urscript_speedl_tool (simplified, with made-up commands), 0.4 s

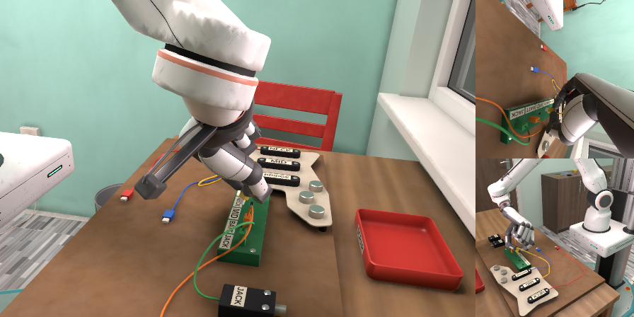R 33 272 516, 54 78 32, -55 4 83, 0, tips 25 50 155, 27 80 157, 9 64 89, -14 60 80, -31 59 72. Base. Camera 1106, 2 40 92, 100 -6 0

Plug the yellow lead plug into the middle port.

speedl(in_tool([-0.003, -0.005, -0.007, 0.35, -0.43, 0.41]), a=5)
rq_move(255)
set_thumb([0.000, 0.000, 0.000])
set_index([0.000, 0.000, 0.000])
set_middle([0.000, 0.000, 0.000])
set_ring([0.000, 0.000, 0.000])
set_little([0.000, 0.000, 0.000])
set_base([0.000, 0.000, 0.000])
